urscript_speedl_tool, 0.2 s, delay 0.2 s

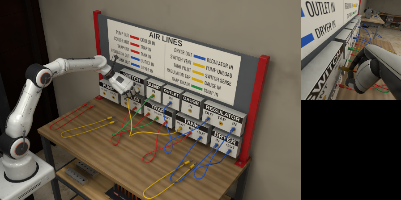R -102 1044 1746, 31 87 37, 76 1 -65, 0, tips 24 52 154, 26 77 157, 10 62 92, -14 58 82, -30 58 74. Base. Camera 1251, 0 53 85, 100 0 0

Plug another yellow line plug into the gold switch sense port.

speedl(in_tool([0.033, -0.004, 0.017, 0.00, 0.00, 0.00]), a=5)
rq_move(254)
set_thumb([0.001, 0.014, -0.009])
set_index([0.002, -0.013, -0.008])
set_middle([0.000, 0.006, -0.004])
set_ring([-0.002, 0.005, -0.002])
set_little([-0.002, 0.005, -0.004])
set_base([-0.002, 0.000, 0.00])
